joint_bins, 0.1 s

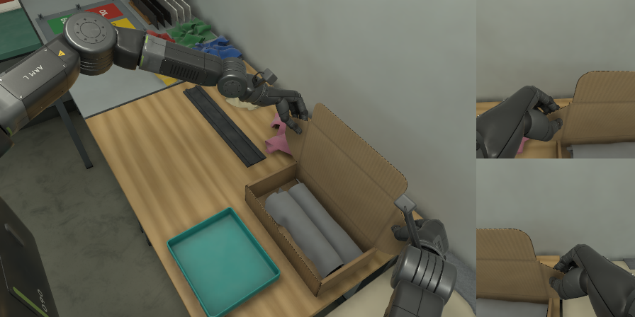R joints 73 41 -73 69 74 -38 56, 680 -203 191, 17 61 -78, 97 -26 0, 0, tips 15 43 122, 18 55 124, 4 56 124, -12 56 121, -29 55 109. L joints 98 28 -122 64 107 -16 57, 694 128 191, 13 -62 -77, -98 -19 -1, 0, tips 16 -42 123, 23 -54 125, 5 -55 123, -12 -55 122, -26 -55 109. Torso joints 377. Base. Camera 204 -342 841, 36 55 -76, 84 -54 0

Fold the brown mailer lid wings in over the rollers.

129 128 125 133 112 126 150 0 128 128 128 128 128 128 128 128 128 128 128 128 128 128 128 133 125 119 135 86 129 184 1 128 128 128 128 128 128 128 128 128 128 128 128 128 128 128 129 128 128 128
